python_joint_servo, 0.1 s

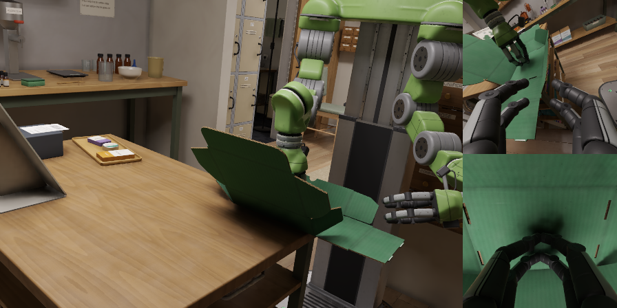R joints -26 22 47 41 56 -138 -14, 557 53 876, 0 7 -100, -6 100 7, 0, tips 19 -3 145, 18 6 146, -18 4 146, -18 -5 145. L joints 46 -22 73 43 138 -159 32, 430 263 905, 31 -89 -34, -87 -12 -48, 36, tips 19 26 147, 18 -26 147, -18 -26 147, -18 26 147. Torso joints 656. Base. Camera 1355 527 1277, -74 -61 -30, -65 75 9
right.servo_j([-0.453, 0.387, 0.813, 0.708, 0.978, -2.404, -0.241])
right.gripper.move(0.000)
right.move_thumb(0.019, -0.003, 0.145)
right.move_index(0.018, 0.006, 0.146)
right.move_middle(-0.018, 0.004, 0.146)
right.move_ring(-0.018, -0.005, 0.145)
left.servo_j([0.811, -0.389, 1.280, 0.742, 2.415, -2.768, 0.559])
left.gripper.move(0.036)
left.move_thumb(0.019, 0.026, 0.147)
left.move_index(0.018, -0.026, 0.147)
left.move_middle(-0.018, -0.026, 0.147)
left.move_ring(-0.018, 0.026, 0.147)
torso.move(0.656)
base.move(0.000, 0.000, 0.000)

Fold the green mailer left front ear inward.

right.servo_j([-0.453, 0.382, 0.774, 0.722, 0.948, -2.363, -0.267])
right.move_thumb(0.019, 0.019, 0.132)
right.move_index(0.018, -0.028, 0.125)
right.move_middle(-0.018, -0.027, 0.125)
right.move_ring(-0.018, 0.025, 0.125)
left.servo_j([0.803, -0.383, 1.271, 0.745, 2.405, -2.754, 0.557])
left.move_index(0.018, -0.026, 0.146)
torso.move(0.655)
